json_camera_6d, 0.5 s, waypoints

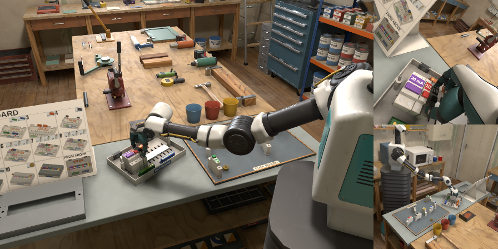R -193 102 1239, -9 88 46, -71 -38 59, 26, tips 14 16 124, 15 70 124, 7 45 63, -10 43 56, -22 41 51. Base. Camera 812, -1 -85 -53
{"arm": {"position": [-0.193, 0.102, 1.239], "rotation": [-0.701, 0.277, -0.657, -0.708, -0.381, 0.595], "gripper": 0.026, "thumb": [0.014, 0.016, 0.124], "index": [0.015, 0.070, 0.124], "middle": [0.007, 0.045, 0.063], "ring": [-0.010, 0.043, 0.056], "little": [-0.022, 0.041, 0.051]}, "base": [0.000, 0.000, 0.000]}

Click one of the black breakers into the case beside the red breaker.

{"arm": {"position": [-0.193, 0.099, 1.237], "rotation": [-0.703, 0.282, -0.653, -0.707, -0.373, 0.600], "gripper": 0.012, "thumb": [0.016, 0.038, 0.120], "index": [0.017, 0.055, 0.121], "middle": [0.007, 0.044, 0.063], "ring": [-0.010, 0.043, 0.056], "little": [-0.021, 0.041, 0.052]}, "base": [0.000, 0.000, 0.000]}
